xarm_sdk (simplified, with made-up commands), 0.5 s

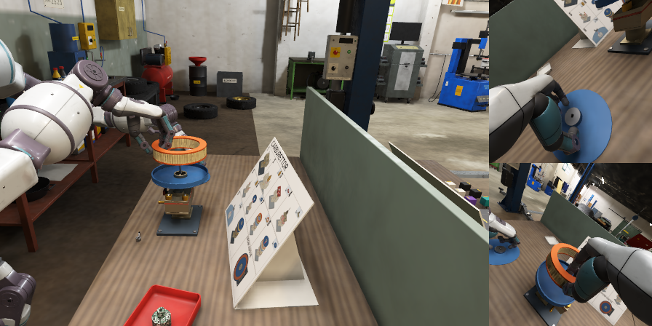R 654 7 247, 20 7 -98, 92 32 21, 14, tips 22 38 153, 29 71 155, 6 74 154. L 707 342 19, 2 -1 -100, -93 36 -2, 35, tips 23 -20 141, 23 -97 143, 9 -54 92. Base. Camera 867 -919 578, 5 93 -38, 100 -4 3
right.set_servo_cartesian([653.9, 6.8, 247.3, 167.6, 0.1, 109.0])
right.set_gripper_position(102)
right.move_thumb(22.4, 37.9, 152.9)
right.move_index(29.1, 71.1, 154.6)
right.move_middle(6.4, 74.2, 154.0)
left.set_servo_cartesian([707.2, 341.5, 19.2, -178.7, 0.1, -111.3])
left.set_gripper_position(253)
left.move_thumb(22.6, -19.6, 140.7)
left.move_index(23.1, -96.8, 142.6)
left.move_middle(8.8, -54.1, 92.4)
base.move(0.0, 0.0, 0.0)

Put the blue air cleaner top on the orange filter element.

right.set_servo_cartesian([653.6, 2.3, 211.6, 167.3, -0.1, 109.1])
right.set_gripper_position(0)
right.move_thumb(25.9, 63.1, 144.8)
right.move_index(29.6, 54.2, 147.7)
right.move_middle(6.6, 67.1, 151.1)
left.set_servo_cartesian([706.7, 340.2, 19.9, -178.7, 0.2, -111.3])
left.set_gripper_position(254)
left.move_thumb(22.6, -19.4, 140.7)
left.move_middle(8.8, -54.2, 92.3)
